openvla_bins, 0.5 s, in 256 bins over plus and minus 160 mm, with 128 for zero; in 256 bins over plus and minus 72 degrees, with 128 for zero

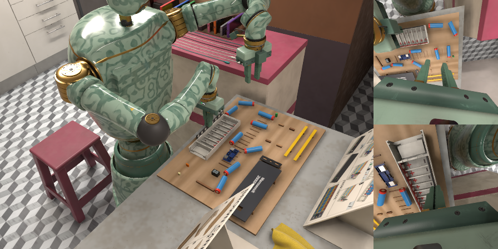R 81 -7 1193, 8 75 66, -78 -37 51, 2. L 227 -163 1113, 8 75 66, 87 -38 33, 29. Base. Camera 851, -8 -75 -66

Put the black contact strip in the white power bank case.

130 131 130 130 129 127 0 128 128 128 128 128 128 67 128 128 128
